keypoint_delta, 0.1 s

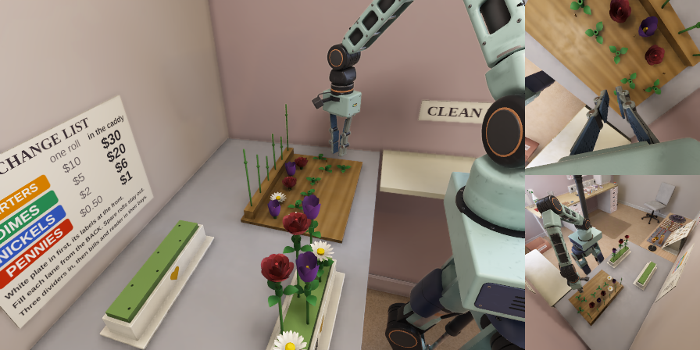R 202 494 889, 0 100 -1, -63 1 78, 19. Base. Camera 615, -4 54 84, 100 8 0

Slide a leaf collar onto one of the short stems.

R521521532500501501502500502 B500500500
